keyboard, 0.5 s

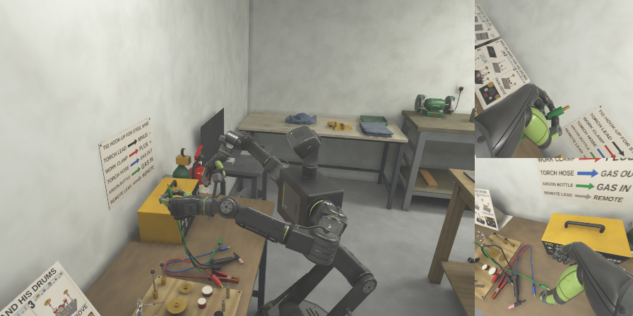R -99 663 1319, 13 77 -63, -95 27 13, 73, tips 15 3 125, 21 90 126, 4 92 125, -13 93 121, -28 86 109. L -228 522 948, -64 6 76, 76 -1 65, 2, tips 18 -33 107, 19 -55 108, 7 -45 62, -10 -43 56, -22 -42 51. Base. Camera 947, 0 38 92, 100 -1 0

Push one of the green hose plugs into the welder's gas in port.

R> d41 f71 s91 i13 e24 x23 thumb 0 6 1 index 0 -8 0 middle 0 -9 1 ring 0 -10 0 little 0 -1 0 L> s2 x2
